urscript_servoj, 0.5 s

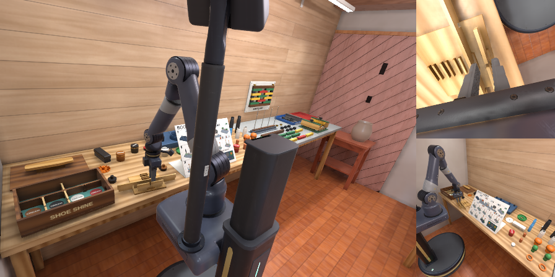R joints -15 34 115 1 31 -68, 376 85 73, 0 1 -100, -99 13 0, 22. Torso joints 505. Base. Camera -440 472 688, 69 -61 -39, -61 -78 12
servoj([-0.2603, 0.5970, 2.0059, 0.0095, 0.5364, -1.1891])
rq_move(204)
set_torso([0.505])
set_base([0.000, 0.000, 0.0000])

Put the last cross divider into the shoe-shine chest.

servoj([-0.2695, 0.7127, 1.9995, 0.0131, 0.4257, -1.1835])
